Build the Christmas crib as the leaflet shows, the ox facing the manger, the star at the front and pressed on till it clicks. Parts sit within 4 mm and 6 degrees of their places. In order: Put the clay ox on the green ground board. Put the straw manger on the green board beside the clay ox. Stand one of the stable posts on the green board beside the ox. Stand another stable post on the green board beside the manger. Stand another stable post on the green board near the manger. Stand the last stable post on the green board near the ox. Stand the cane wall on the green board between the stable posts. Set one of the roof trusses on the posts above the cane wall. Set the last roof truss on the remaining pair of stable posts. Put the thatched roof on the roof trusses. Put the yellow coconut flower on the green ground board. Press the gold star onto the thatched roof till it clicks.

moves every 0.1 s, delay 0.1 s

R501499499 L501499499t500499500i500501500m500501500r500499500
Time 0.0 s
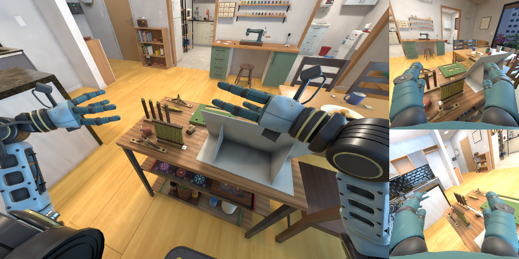C544 R525542323438507578574538555112t519434631i519566631m481566631r481434631e596599253 L430559341577507563563495423112t519566631i519434631m481434631r481566631e406611259 E516543

L501501501500500501500t500488500i500512500m500512500r500488500
L501505504499501504500
R500500498 L500512511497503507500t500489500i500511500m500511500r500489500
L501520519494505511500t500489500i500511500m500511500r500489500
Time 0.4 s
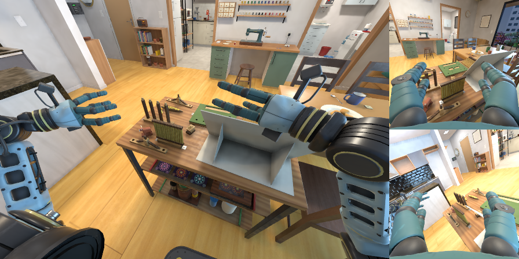C544 R525541323438507578574538555112t519434631i519566631m481566631r481434631e596599253 L430561343578511562562496422093t519554631i519445631m481445631r481555631e405610260 E516543

L501527526492506515500t500489500i500511500m500511500r500489500
L501531530491506518500t500489500i500511500m500511500r500489500
L501533532491507520500t500489500i500511500m500511500r500489500
L502534533490507520500t500489500i500511500m500511500r500489500
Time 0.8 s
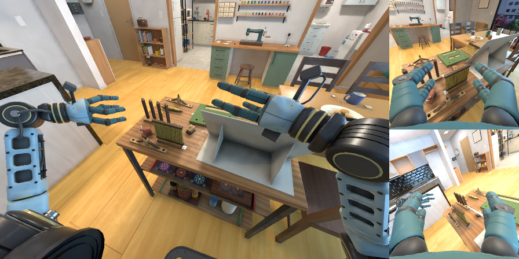C544 R525542323438507578574538555112t519434631i519566631m481566631r481434631e596599253 L431570352579529554557499418071t519543631i519455631m481455631r481545631e399605264 E516543

L502535533490507520500t500489500i500511500m500511500r500489500
L502535533490507520500t500495500i500511500m500511500r500489500
L502535533491507521500t500495500i500505500m500505500r500495500
L502535533491507521500i500505500m500505500r500495500
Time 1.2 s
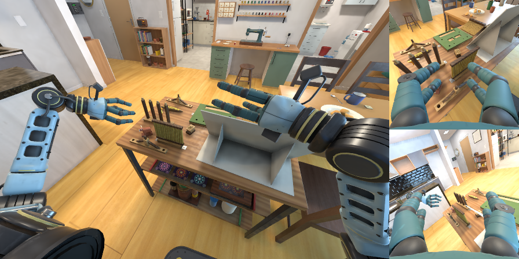C544 R525542322438507578574538555112t519434631i519566631m481566631r481434631e596599253 L432585365572556540547502412047t519532631i519468632m481468632r481532632e391589276 E516543

L501535534491506520500t500493498i500507498m500507498r500493498e505470539
L500535534491506520500t500498499i500502499m500502499r500498499e517478544
L501534533491506520500i500501500m500501500r500499500e527485546
L502533531492506519500t500502501e533488545
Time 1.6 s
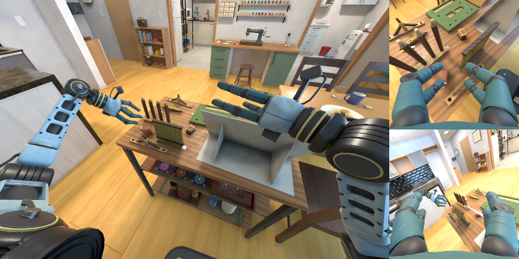C544 R525542322438507578574538555112t519434631i519566631m481566631r481434631e596599253 L431597376561574527540501408039t519527630i519472631m481472631r481528631e393582286 E516543

L503529525493506517500
L504524519495504513500
L503518511497503509500
L502512505
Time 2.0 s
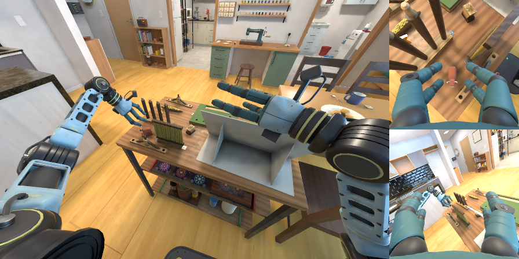C544 R525542322438507578574538555112t519434631i519566631m481566631r481434631e596599253 L431608384548586517533500406042t519529631i519471631m481471631r481529631e403578299 E516543

L501506501
hold
L501500499
hold
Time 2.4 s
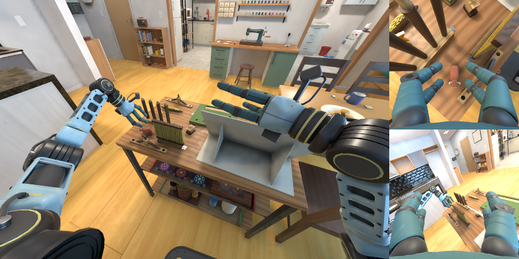C544 R525542322438507578574538555112t519434631i519566631m481566631r481434631e596599253 L431611385546587516532500405042t519529631i519471631m481471631r481529631e406578302 E516543

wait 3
L501498498
L502498497
hold
L501499498
hold
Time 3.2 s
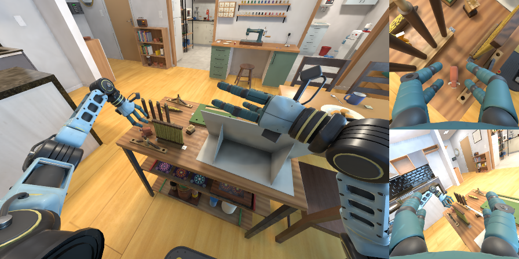C544 R525542322438507578574538555112t519434631i519566631m481566631r481434631e596599253 L432610385546587516532500405042t519529631i519471631m481471631r481529631e405578301 E516543

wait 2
L501502499
L500507499
L500515498
L500521498
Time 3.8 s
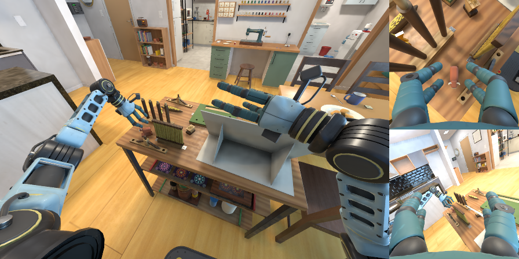C544 R525542322438507578574538555112t519434631i519566631m481566631r481434631e596599253 L432612385546587516532500405042t519529631i519471631m481471631r481529631e406578301 E516543

L501525498
L501527499500499500500
L501526499
L500523499t500494500i500506500m500506500r500494500
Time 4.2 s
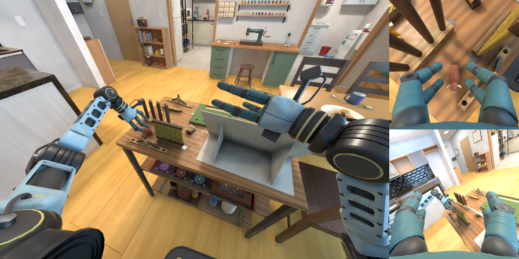C544 R525542322438507578574538555112t519434631i519566631m481566631r481434631e596599253 L432621385546587516533500406042t519529631i519471631m481471631r481529631e406582300 E516543

L500516499t500488500i500512500m500512500r500488500
L500510498t500488500i500512500m500512500r500488500
Lt500497499i500504499m500504499r500496499
L501501498t500495498i500509497m500509497r500491497
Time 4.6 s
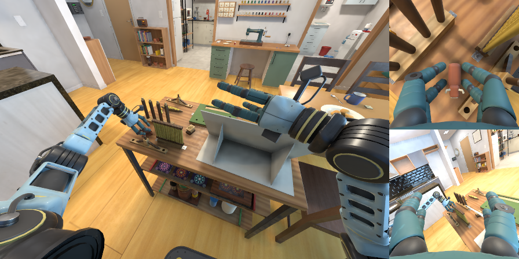C544 R525542322438507578574538555112t519434631i519566631m481566631r481434631e596599253 L432627385546587516533500406023t519519631i519480631m481480631r481520631e407583300 E516543

Lt500491496i500516494m500516494r500485494
Lt500488496i500519493m500519493r500481493
hold
Li500517493m500517493
Lr500483493
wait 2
L501496499
L500492499
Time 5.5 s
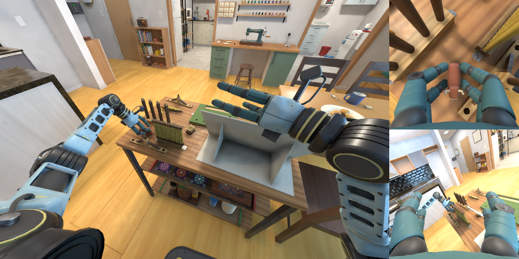C544 R525542322438507578574538555112t519434631i519566631m481566631r481434631e596599253 L432628385546587516533500406019t519517630i519483630m481483630r481517630e407583299 E516543

L498486500500498500500
L495482500500495500500
L490478501500490500500
L486477502500486500500
